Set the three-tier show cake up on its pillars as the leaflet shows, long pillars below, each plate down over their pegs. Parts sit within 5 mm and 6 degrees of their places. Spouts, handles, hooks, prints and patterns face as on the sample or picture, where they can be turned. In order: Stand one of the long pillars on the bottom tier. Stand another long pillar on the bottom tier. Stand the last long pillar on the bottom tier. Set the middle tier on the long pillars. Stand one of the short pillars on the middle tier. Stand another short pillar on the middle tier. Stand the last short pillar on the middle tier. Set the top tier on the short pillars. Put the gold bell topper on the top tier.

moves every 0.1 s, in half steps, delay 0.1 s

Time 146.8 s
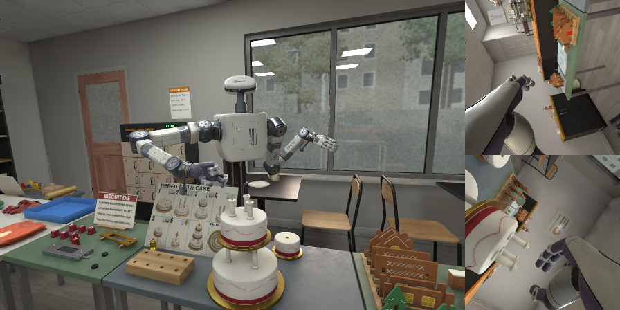C509 R481561460535509407594502535029t515525624i524568625m507569625r490540566l478539560e387530552 L659561609583547471528509596096t515536606i521370607m504370608r488369605l470377586e573593664

B501501429
B501501428
B501501430
B500501435
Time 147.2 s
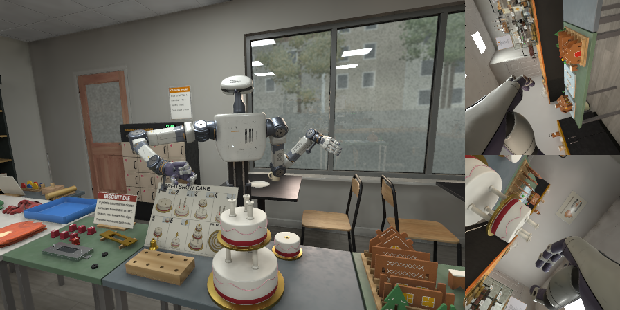C509 R448561470514509401599502514029t515525624i524568625m507569625r490540566l478539560e376530580 L654561578575547454547509588096t515536606i521370607m504370608r488369605l470377586e581593650

B500501445
B500501457
B500501472
B501500487
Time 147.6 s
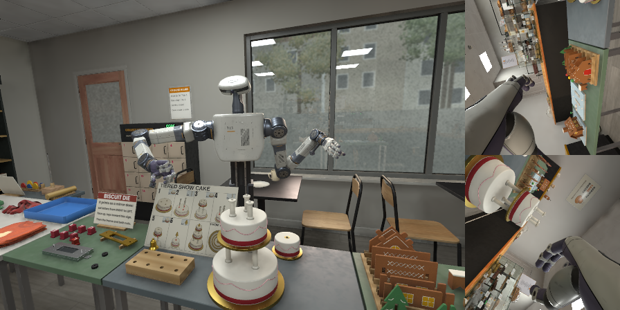C509 R429561481501509400600502501029t515525624i524568625m507569625r490540566l478539560e372530599 L647560560569547444559509580096t515536606i521370607m504370608r488369605l470377586e585593641

hold
hold
hold
hold
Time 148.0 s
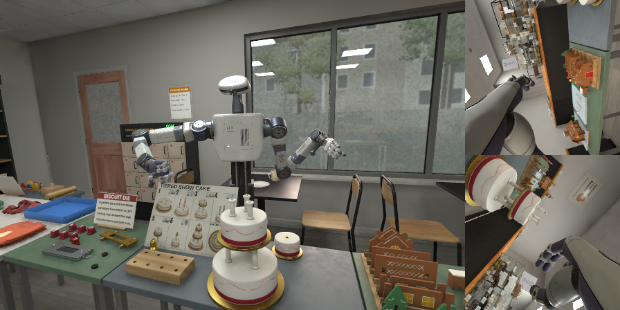C509 R429561480500509400600502501029t515525624i524568625m507569625r490540566l478539560e372530599 L647561559568547444559509580096t515536606i521370607m504370608r488369605l470377586e585593640

hold
hold
R517502496503496496500 L500478498501500506500t500497503i500503503m500504503r500504503l502504504
R535502493505492491500 L500454500504498513500t500495505i500505505m500505505r500505504l502505505
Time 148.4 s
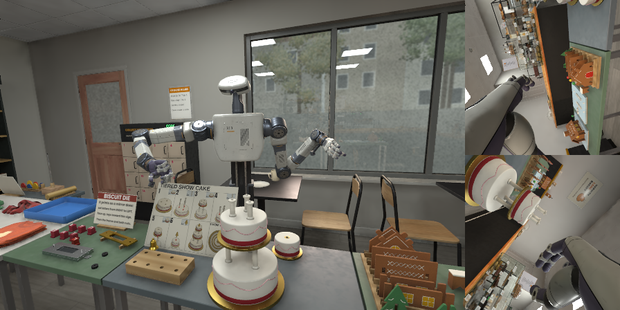C509 R430561480501510401600501502029t515525624i524568625m507569625r490540566l478539560e372530599 L647559559567548444559510580096t515536607i521371607m504371609r488370605l470378587e587592641

R560502489508486487500 L504426501505496519500m500505504r500505504
R579504485513482484500 L504406499506496527500t500497503i500505504m500505504r500504504
R590506481515478480500 L505390497507496531500t500497503i500504503r500503503
R594508480515476478500 L503388496507494531500t500497502
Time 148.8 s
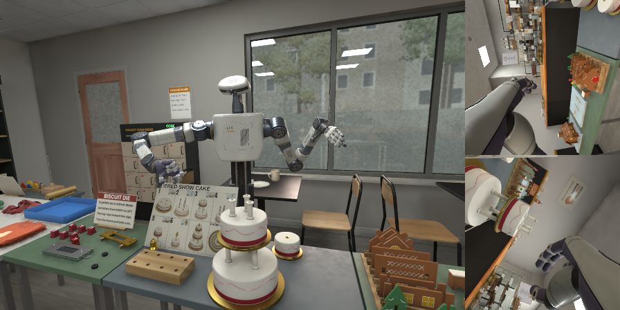C509 R446562477515517403598488514029t515525624i524568625m507569625r490540566l478539560e374534589 L648541559559562449554517582096t515531612i521377613m504377614r488376611l472384593e613577645

R596508480513476478500 L501388496507494531500t500499500i500502501e620394481
R594508482513478478500 L497398492509494534500t500499500i500501500e610410452
R594508482515478478500 L488424482509494536500i500502501e585426448
R596508480515476478500 L480458473509494538500t500495503i500503502m500502501e555444460
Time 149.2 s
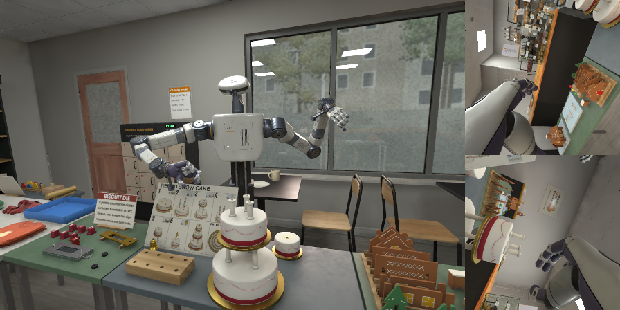C509 R467564473535523409591470528029t515525624i524568625m507569625r490540566l478539560e380539573 L646520558543578455546524586096t515529613i521380614m504378615r488377611l472384593e635558637

R596508478515476478500 L467500463509494538500t500491505i500506503m500503501e532482460
R596510480515476478500 L456536455509494536500t500492505e512508473
R594508480513478478500 L451560450509494534500t500504498i500496498m500498500
R594508480513478478500 L449572450507494533500
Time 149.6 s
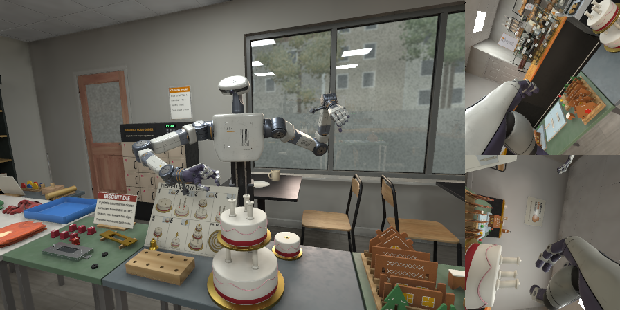C509 R488566469554525420579453539029t515525624i524568625m507569625r490540566l478539560e391544557 L637526549523590463535528589096t515522617i521384616m504380616r488377611l472384593e639556632

R589510483513478478500e567520433 L447580450507496533500
R579508483513480482500e563514443 L449580448507496533500
R563506487510486487500e551514459 L447582446507496533500
R544504492507490491500 L447582446507494533500
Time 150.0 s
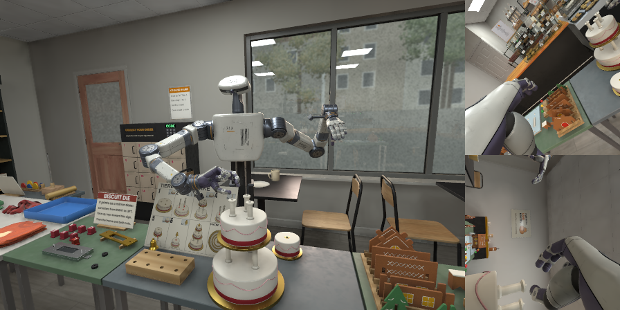C509 R506567466568523431566439544029t515525624i524568625m507569625r490540566l478539560e404548545 L624543538501595470525529592096t515528614i521379614m504378616r488377611l472384593e636559634

R519502497 L447580448507494533500
R504500499 L445580449507494533500
L447580448505496533500
L449582448505496533500e500508486
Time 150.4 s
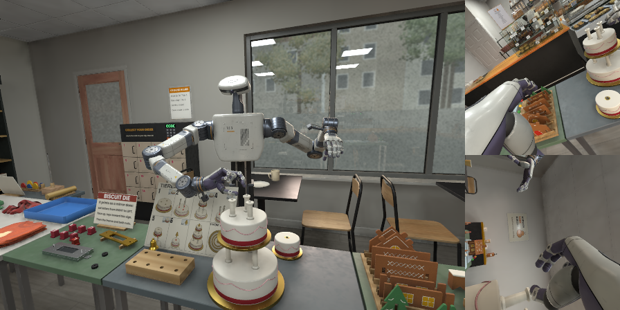C509 R508568465570523432563437544029t515525624i524568625m507569625r490540566l478539560e406549543 L612560527478594475514528595096t515528614i521379614m504378616r488377611l472384593e635562633

L451586448507494531500e504508484
L451588448507494531500e503512478
L453588451505494531500e500520474
L452590453506496529500
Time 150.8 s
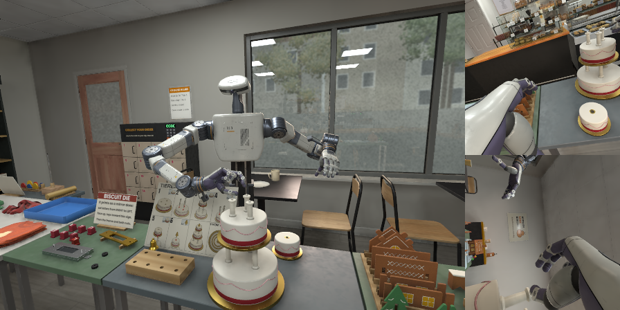C509 R508568465570523432564437544029t515525624i524568625m507569625r490540566l478539560e406549543 L600578517457588480504524597096t515528614i521379614m504378616r488377611l472384593e636564628

L454592453506496527500
L456592453506494527500
L456594453506494529500
L456594455506494529500
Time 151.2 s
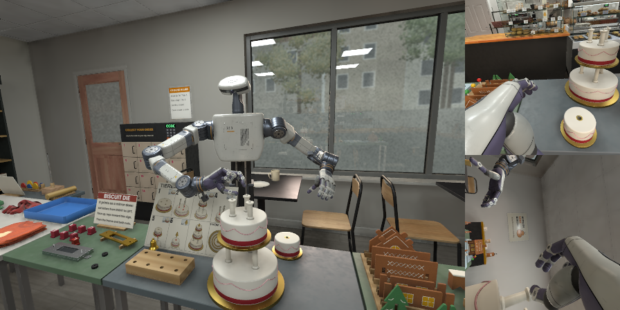C509 R508568465570523432564437544029t515525624i524568625m507569625r490540566l478539560e406549543 L590598507440578483496519598096t515528614i521379614m504378616r488377611l472384593e634572620

L454594455506496527500
L456592455506496527500
L458590455506494527500
L459582460504494525500
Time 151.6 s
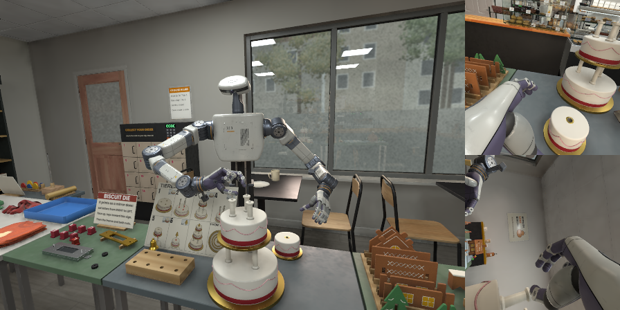C509 R508568465570523432564437544029t515525624i524568625m507569625r490540566l478539560e406549543 L580617498426565485490512599096t515528614i521379614m504378616r488377611l472384593e625584610

L468564469503496519500
L479542481502498510500
L489522490501498504500
hold
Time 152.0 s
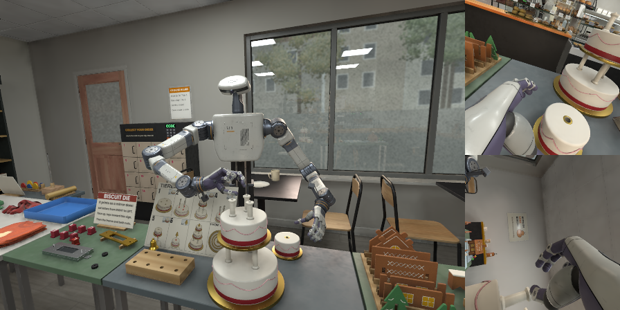C509 R508568465570523432564437544029t515525624i524568625m507569625r490540566l478539560e406549543 L574626493420558485487509599096t515528614i521379614m504378616r488377611l472384593e618591605

hold
L502498500500500500500
hold
hold
L486512498
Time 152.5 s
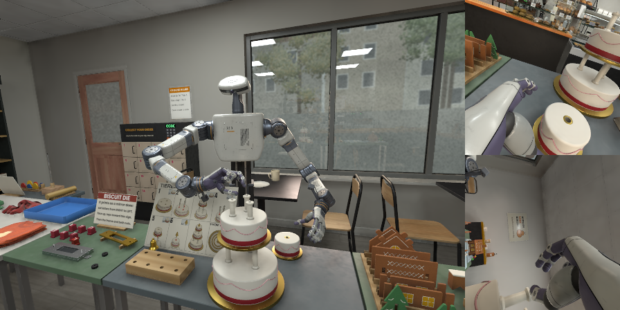C509 R508568465570523432564437544029t515525624i524568625m507569625r490540566l478539560e406549543 L574626493420558484487509599096t515528614i521379614m504378616r488377611l472384593e618591605

L471522494
L459532492
L453534489
L455532491
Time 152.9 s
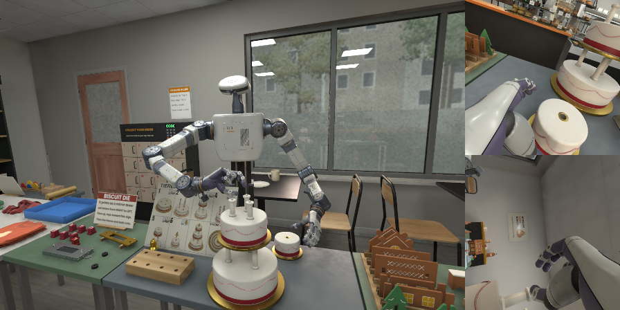C509 R508568465570523432564437544029t515525624i524568625m507569625r490540566l478539560e406549543 L566632491420557484487509599096t515528614i521379614m504378616r488377611l472384593e612595603

L461528492
L469524493
L475518494
L484510498
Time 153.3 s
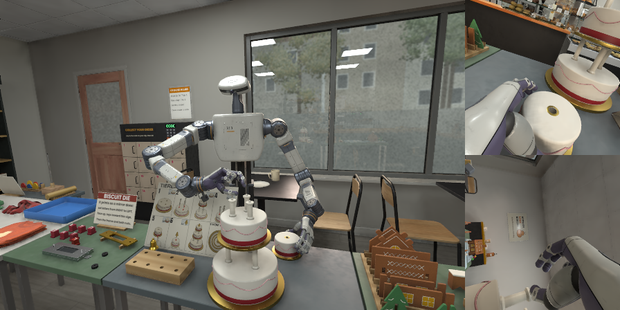C509 R508568465570523432564437544029t515525624i524568625m507569625r490540566l478539560e406549543 L559637490420557484487509599096t515528614i521379614m504378616r488377611l472384593e607598601

hold
hold
Lt500496503i500505504m500506504r500505504l500505504
Lt500495503
Li500506504m500506504r500506504l499505504
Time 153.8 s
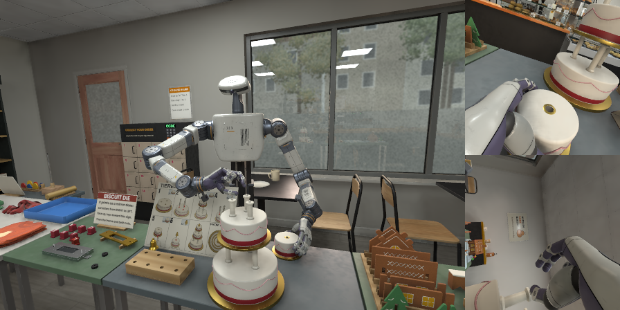C509 R508568465570523432564437544029t515525624i524568625m507569625r490540566l478539560e406549543 L558638490420558484487509599096t515526615i521381616m504381618r488380613l473388597e607598601

Li500507504m500506503r500506504l499509506
Lt500498501m500506503r500506503
Lt500497502i501500500m500505503r500505503
Lt500496503i500498499m500504503r500505503l500504502
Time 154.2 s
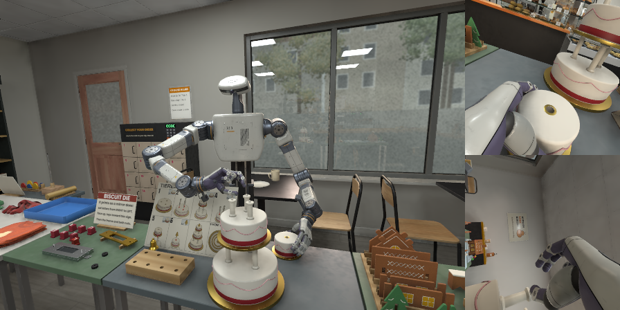C509 R508568465570523432564437544029t515525624i524568625m507569625r490540566l478539560e406549543 L559638490420558484487509599096t515522617i521387620m504388622r488387618l472398604e607598601

Lt500496503m500505503r499504503l500504502
Lt500495503m500505502r499505502
Lt500493504m500506501r500506501
Lt500493503m500505500r500506500l501502501
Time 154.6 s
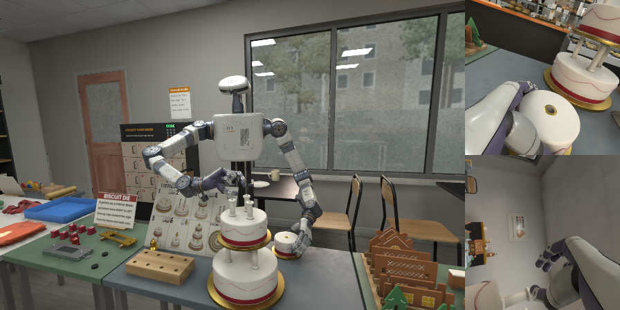C509 R508568465570523432564437544029t515525624i524568625m507569625r490540566l478539560e406549543 L559638490420558484487509599096t515517621i521385619m504394625r487393621l472403606e607598601

Lt500494502m499500500r500506500
Li500504501m500501500r500499500l500494497
Lt500488503i500508503m500505501
Lt500481504i500511504m500508501r500499501
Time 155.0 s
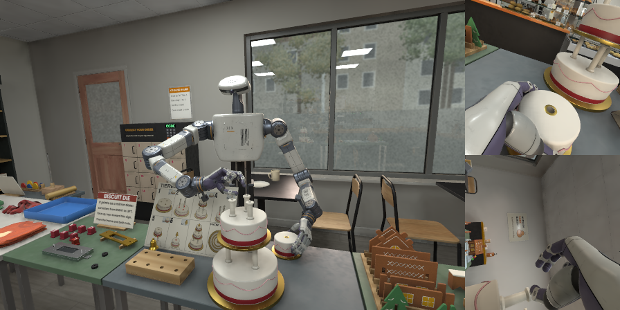C509 R508568465570523432564437544029t515525624i524568625m507569625r490540566l478539560e406549543 L559638490420558484487509599096t515511623i521388620m504394625r487397621l472400605e607598601

Lt500480503m500510501r500502501
Lt500478504i499511504m500513501r500503501l500502501
hold
hold
L500482500
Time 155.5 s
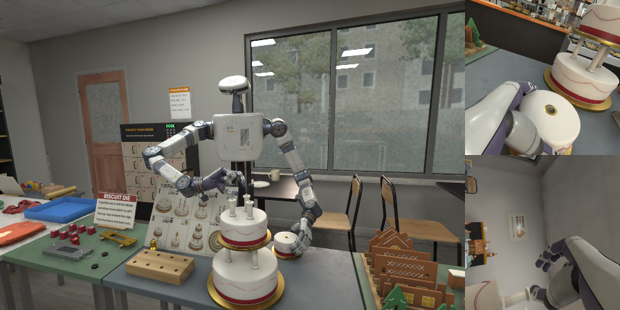C509 R508568465570523432564437544029t515525624i524568625m507569625r490540566l478539560e406549543 L559638490420558484487509599096t515510624i521390621m504395625r487397622l472400604e607598601

L500462500
L500438498
L500424500
L500414500
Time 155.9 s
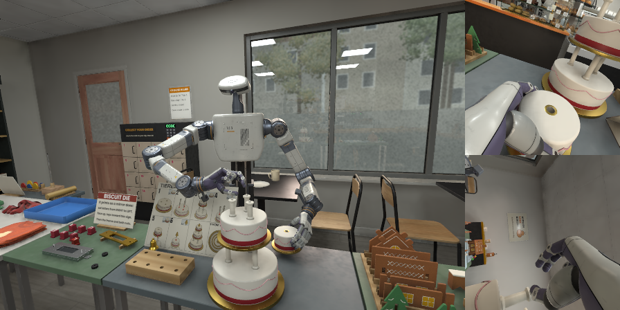C509 R508568465570523432564437544029t515525624i524568625m507569625r490540566l478539560e406549543 L559626490420558484487509599096t515510624i521390621m504395625r487397622l472400604e612595602

L498410498
L495408495e510494489
L491406491
L488406488
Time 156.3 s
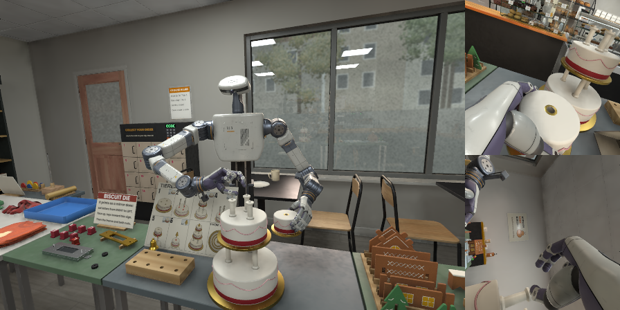C509 R508568465570523432564437544029t515525624i524568625m507569625r490540566l478539560e406549543 L558607489420558484487509599096t515510624i521390621m504395625r487397622l472400604e614594600

L486402486
L484400484
L483398481
L481400481t500479504i500510504m501513501
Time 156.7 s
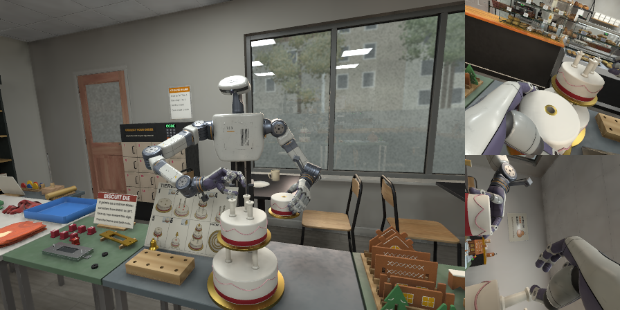C509 R508568465570523432564437544029t515525624i524568625m507569625r490540566l478539560e406549543 L554586485420558484487509599096t515510624i521390621m504395625r487397622l472400604e616592590

L481400481
L481398481
L481400481
L481404481
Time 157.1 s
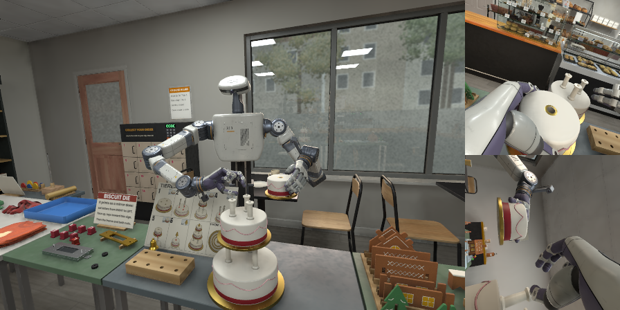C509 R508568465570523432564437544029t515525624i524568625m507569625r490540566l478539560e406549543 L550564481420558484487509599096t515510624i522388621m504395626r487397622l472400604e616588573

L484416484
L488434488
L493456493
L497476495
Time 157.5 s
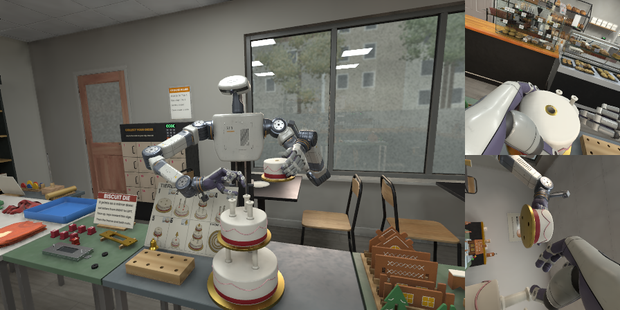C509 R508568465570523432564437544029t515525624i524568625m507569625r490540566l478539560e406549543 L547550479420558484487509599096t515510624i522388621m504395626r487397622l472400604e616583561

Lt500479504i498512504
hold
hold
R479498503 L487500490500496502500
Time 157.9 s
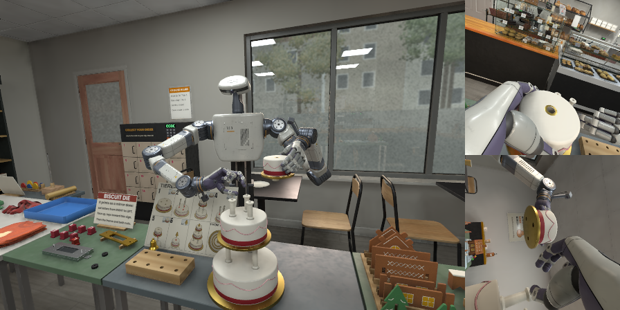C509 R508568465570523432564437544029t515525624i524568625m507569625r490540566l478539560e406549543 L547549478420558484487509599096t515510624i521389621m504395626r487397622l472400604e616582560

R454496507 L473500476500490502500
R423494513 L456500459500484500500
R403492516 L441502447500478500500
R390490518 L432502439498474500500
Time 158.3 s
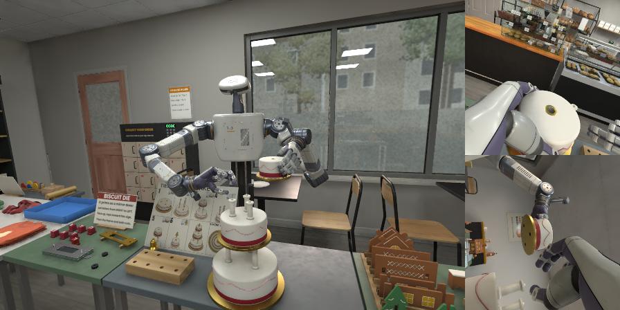C509 R494567468570523432564437544029t515525624i524568625m507569625r490540566l478539560e397546550 L539549470421557476476508597096t515510624i521389621m504395626r487397622l472400604e607584553

R390490520e449470547 L429502435498472500500
R390490520e453468548 L429500433498472502500
R388490520 L429500433500472502500
R388492520 L431502435500474502500
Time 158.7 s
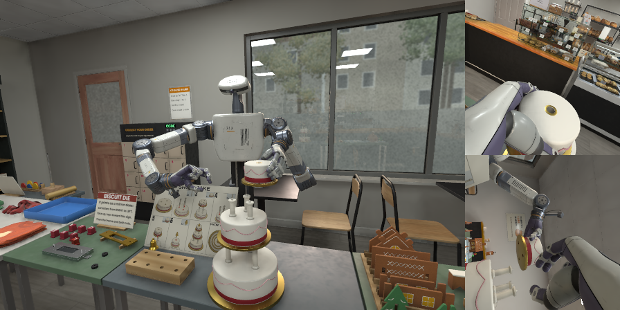C509 R470564472570523432564437544029t515525624i524568625m507569625r490540566l478539560e387540560 L524550455428556460457509590096t515510624i521389621m504395626r487397622l472400604e587584542

R388492520 L432504439498474500500e436476456
R388490518 L445512451498478500500e469470463
R390490518 L463520464498484500500e490476474
R396490519 L483526481500492502500e503488490
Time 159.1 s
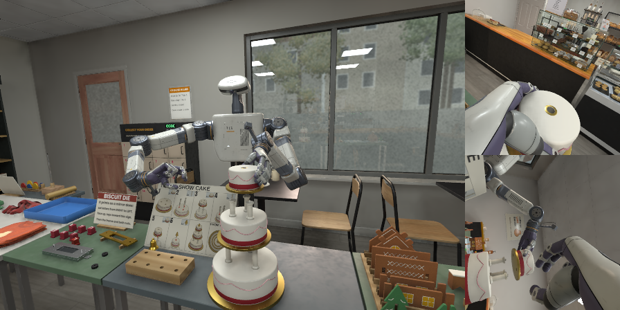C509 R446562477570523432564437544029t515525624i524568625m507569625r490540566l478539560e381536570 L512552444435556449444510582096t515510624i521389621m504395626r487397622l472400604e578579535

R404492518 L497526493e512498500
R425492515 Le512500502
R448496508 L502506500
R475498502 Lt500481504i499511504m502513501r500502500
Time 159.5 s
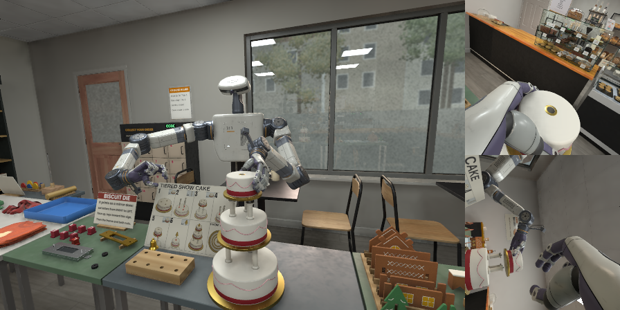C509 R429561480570523432563437545029t515525624i524568625m507569625r490540566l478539560e379535574 L511555443435555448443509582096t515510624i521389621m504395626r487397622l472400604e580579535

R492500501
hold
hold
L500506502502500498500
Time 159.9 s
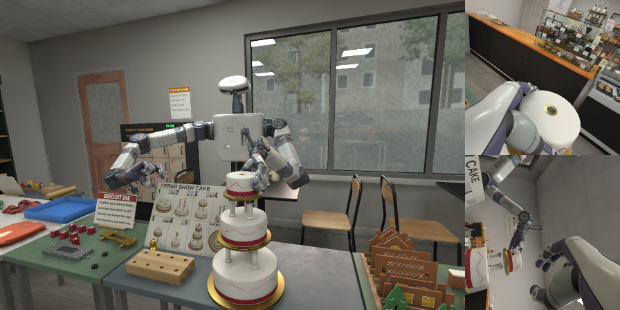C509 R428561480570523432563437545029t515525624i524568625m507569625r490540566l478539560e379535574 L512556443435555448443509582096t515512623i521388621m504396626r487398622l472400604e580579535

L500512502503500496500
L500514500
L502512500
L502510500
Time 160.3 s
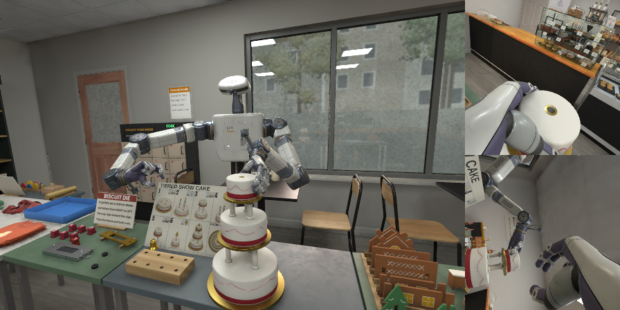C509 R428561480570523432564437545029t515525624i524568625m507569625r490540566l478539560e379535574 L512558443436557449443509582096t515512623i521388621m504396626r487398622l472400604e580579536

L500508502i499510503
L500508500
L500506500
L500504500
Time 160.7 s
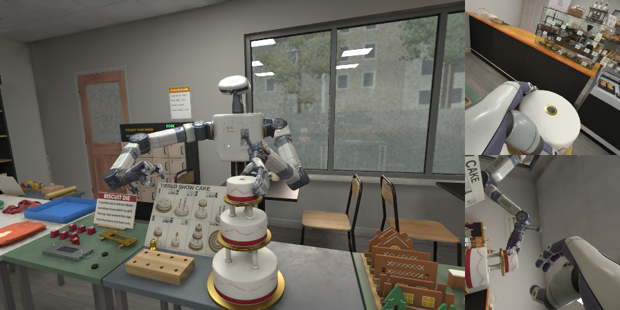C509 R428561480570523432564437545029t515525624i524568625m507569625r490540566l478539560e379535574 L512560444436557449443509582096t515512623i521390621m504395626r487398622l472400604e581580536

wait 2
Lt500490503i499504502m501507501
Lt499500500i499500500m499500500r499500500
Lt500502499i500498499m500498499r500498500l500498499
Lt500504499i500497498m500496498r500495499l500495497
Lt499508495i500490493m500489493r500485493l500491494
Lt499516489i500487489m500485490r500482490l500488491
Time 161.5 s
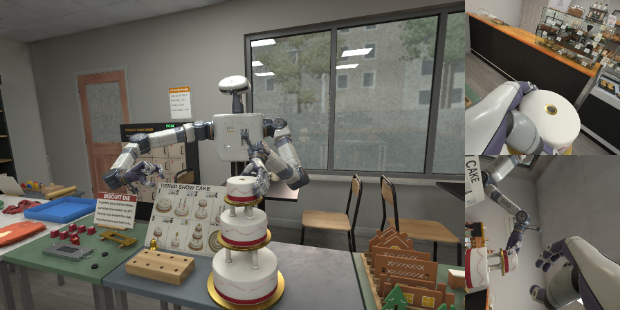C509 R428561480570523432564437545029t515525624i524568625m507569625r490540566l478539560e379535574 L512560444436557449443509582096t516516622i521385619m504391624r487394621l472396602e581580537

Lt500513491i500489491r501487492
Lt498506495i500498498m500494496r501494496l500491493
Lt500499500i500504504
Lr500499499
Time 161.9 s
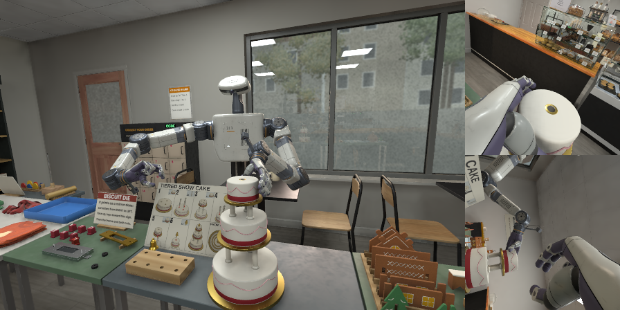C509 R428561480570523432564437545029t515525624i524568625m507569625r490540566l478539560e379535574 L512560444436557449443509582096t514529613i521375611m504378615r488378612l472383593e581580537

hold
hold
hold
hold
L513490510
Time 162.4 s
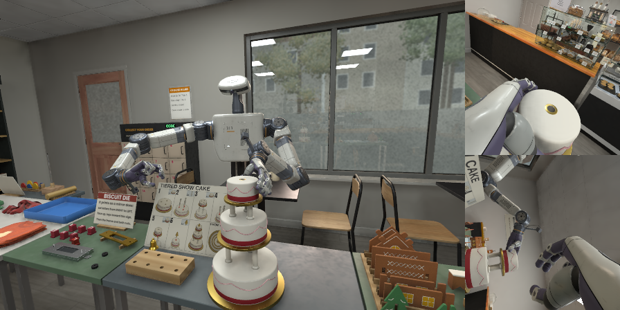C509 R428561480570523432564437545029t515525624i524568625m507569625r490540566l478539560e379535574 L512560444436557449443509582096t515528614i521379614m504378615r488377611l472382591e581580537

L525476522
L542464532
L552458542
L560460547e553494512
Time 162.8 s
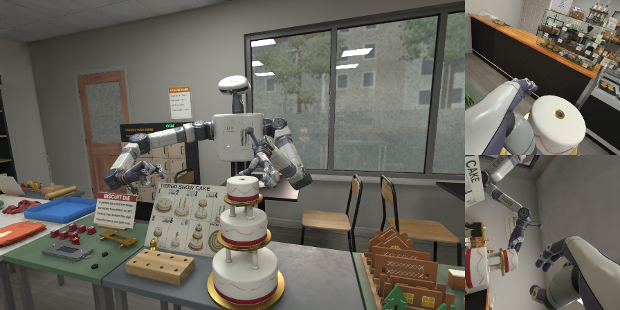C509 R428561480570523432563437545029t515525624i524568625m507569625r490540566l478539560e379535574 L520553450436557448443509582096t515528614i521379614m504378615r488377611l472382591e587580538

L565472550502500500500
L571502553
L577530556504500503500
L578544558
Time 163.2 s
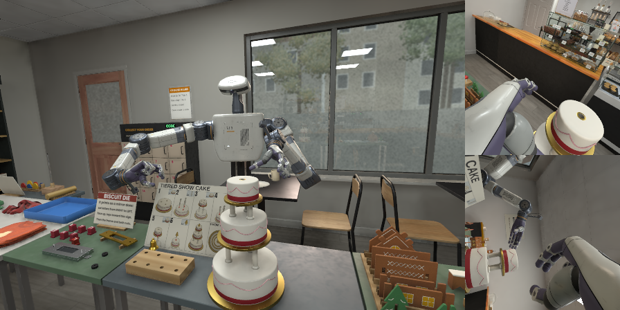C509 R428561480570523432563437545029t515525624i524568625m507569625r490540566l478539560e379535574 L535553461435557449443508581096t515528614i521379614m504378615r488377611l472382591e600583547

L578546558504500503500e580514587
L579548556e581506593
L579548554504500503500e578498601
L577548556e573490606
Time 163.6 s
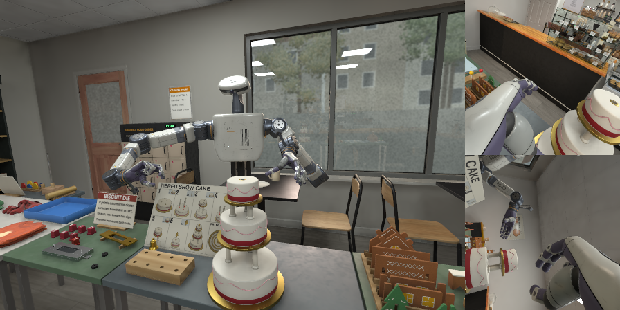C509 R428561480570523432563437545029t515525624i524568625m507569625r490540566l478539560e379535574 L552563473435557450442505582096t515528614i521379614m504378615r488377611l472382591e617585566

L577548556504498503500e570480612
R500500500 L577548556504498503500e564472613
L579546556e556464615
L575546554504500501500
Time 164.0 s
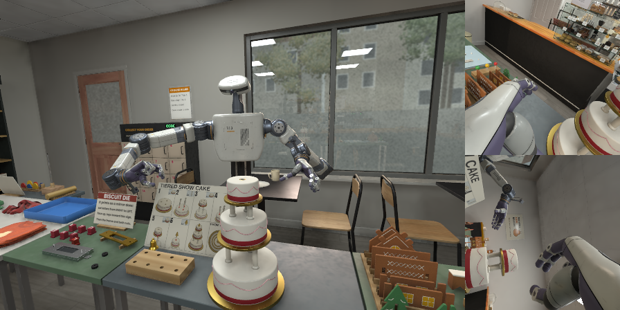C509 R428561480570523432563437545029t515525624i524568625m507569625r490540566l478539560e379535574 L568573485434557451442502581096t515528614i521379614m504378615r488377611l472382591e632579591

L568542548
L551534538504500503500
L535524525
L519512511
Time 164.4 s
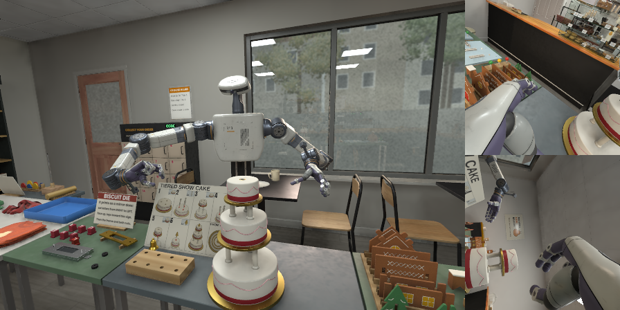C509 R428561480570523432563437545029t515525624i524568625m507569625r490540566l478539560e379535574 L580580493433557452442500581096t515528614i521379614m504378615r488377611l472382591e637572607

hold
L500502500
hold
hold
hold
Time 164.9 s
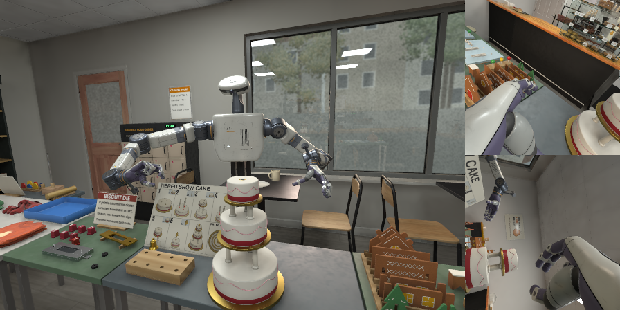C509 R428561480570523432564437545029t515525624i524568625m507569625r490540566l478539560e379535574 L581580494433557452442500581096t515528614i521379614m504378615r488377611l472382591e637572609

R500504500 L500504500
R500516500e500512498 L500516500e500518500
R500534500e500532498 L500534500e500536498
R500546500e500546500 L500548500e500548500
R500556500e502550498 L500554498e498550502
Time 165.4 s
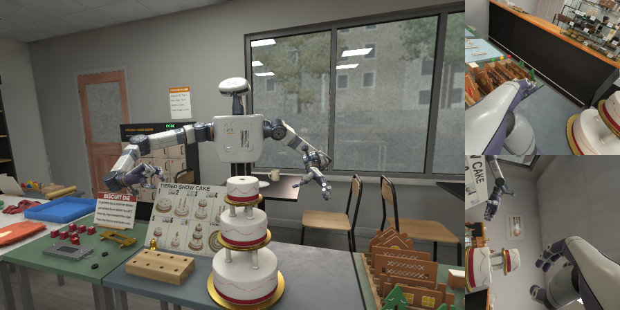C509 R428566480570523432563437545029t515525624i524568625m507569625r490540566l478539560e379540574 L581586494433557452442500581096t515528614i521379614m504378615r488377611l472382591e637578609

R500556500e502550498 L500554500e496548501
R500550500e502548498 L500548500e498546502
R500540500e500542500 L500542500e500542500
R500532500e500538502 L500534500e503538496
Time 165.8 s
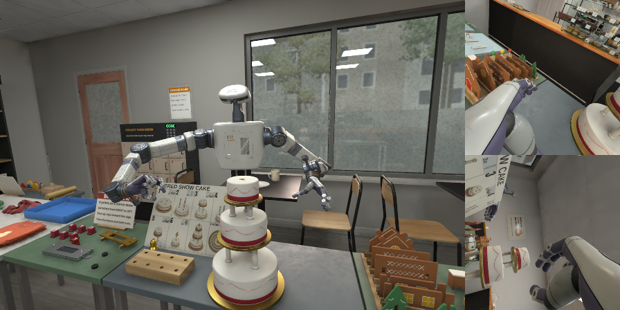C509 R428577480570523432563437545029t515525624i524568625m507569625r490540566l478539560e379550573 L581597494433557452442500581096t515528614i521379614m504378615r488377611l472382591e636588609

R500520500e497528504 L500522500e505530495
Le505512497
hold
hold
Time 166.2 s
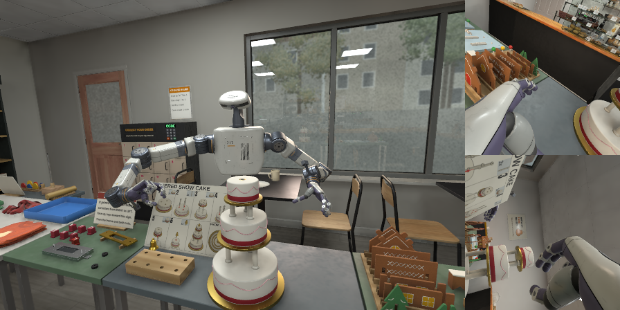C509 R428580480570523432564437545029t515525624i524568625m507569625r490540566l478539560e379554574 L581600494433557452442500581096t515528614i521379614m504378615r488377611l472382591e637592608

hold
hold
R493514503499496506500t500493501i500508501m500507500
R486528510496492512500
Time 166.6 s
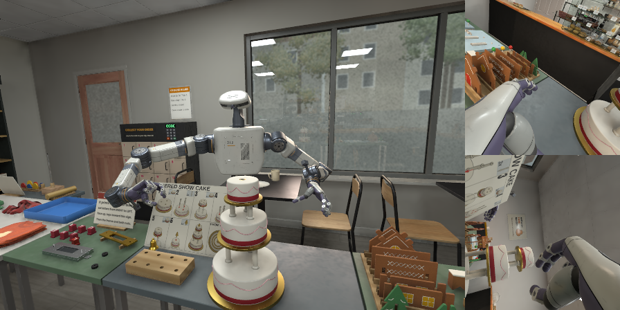C509 R428582480570524433564438545032t515523624i524570625m507571625r490540566l478539560e379554574 L581600494433557452442500581096t515528614i521379614m504378615r488377611l472382591e637592609

R477542517493488517500t500494500i500506500
R473554520491486523500
R468562524488484527500
R468564526488482529500
